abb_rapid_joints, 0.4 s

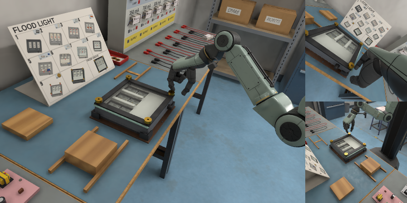R joints 17 4 116 16 -86 -24, 560 -72 82, 0 0 -100, 98 18 0, 14, tips 20 32 149, 20 79 150, 8 52 89, -13 48 80. Torso joints 631. Base. Camera 215 692 576, 42 -71 -57, -80 -58 13
MoveAbsJ [17.3,3.6,116.1,16.1,-86.0,-23.6], vmax, fine, tool0;
g_MoveTo 13.9;
Set_thumb [19.5,32.5,148.7];
Set_index [20.4,78.6,149.9];
Set_middle [7.9,52.4,89.2];
Set_ring [-13.4,48.2,79.6];
Set_torso [630.5];
Set_base [0.0,0.0,0.0];

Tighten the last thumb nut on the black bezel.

MoveAbsJ [15.7,5.5,113.8,15.3,-85.2,-22.4], vmax, fine, tool0;
g_MoveTo 14.8;
Set_thumb [19.7,33.0,148.5];
Set_index [19.8,80.2,150.2];
Set_middle [7.6,52.7,88.6];
Set_ring [-13.3,48.3,79.8];
Set_base [0.1,0.0,0.0];
